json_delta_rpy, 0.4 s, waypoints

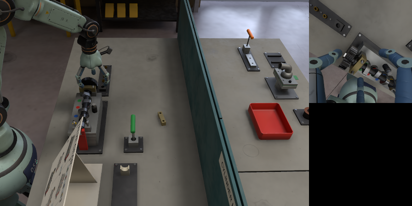R 316 264 168, 0 1 -100, 9 -100 -1, 94, tips 0 -55 147, 48 27 147, -48 27 147. Base. Camera 497 -758 977, 6 73 -68, 100 -6 3

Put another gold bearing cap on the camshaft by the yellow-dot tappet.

{"arm": {"position": {"x": 67.9, "y": -20.3, "z": -19.3}, "rotation": {"roll": -0.4, "pitch": -0.1, "yaw": 23.8}, "thumb": {"thumb_x": 0.0, "thumb_y": -0.2, "thumb_z": 0.0}, "index": {"index_x": 0.3, "index_y": 0.4, "index_z": -0.5}, "middle": {"middle_x": 0.4, "middle_y": -0.1, "middle_z": 0.0}}, "base": {"forward": 0.0, "left": 0.2, "turn_left": 0.0}}
